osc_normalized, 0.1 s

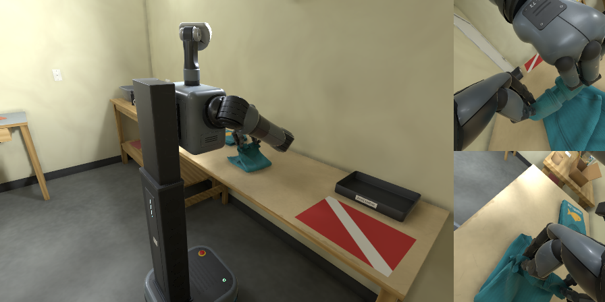R 431 133 922, -1 -30 -95, 3 95 -30, 2, tips 16 30 123, 23 47 124, 6 49 125, -13 48 121. L 553 122 921, -1 -29 -96, 4 95 -29, 1, tips 15 -38 124, 24 -55 125, 6 -55 125, -13 -48 121. Base. Camera -430 -855 1448, 56 73 -40, 80 -61 2

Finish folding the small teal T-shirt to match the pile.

[0.003, 0.055, -0.049, -0.017, 0.000, -0.001, 1.00, 0.000, 0.000, 0.000, 0.000, 0.000, 0.000, 0.000, 0.000, 0.000, 0.000, 0.000, 0.000, 0.001, 0.057, -0.047, -0.019, 0.004, 0.001, 1.00, 0.000, 0.000, 0.000, 0.000, 0.000, 0.000, 0.000, 0.000, 0.000, 0.000, 0.000, 0.000, 0.000, 0.000, 0.000]
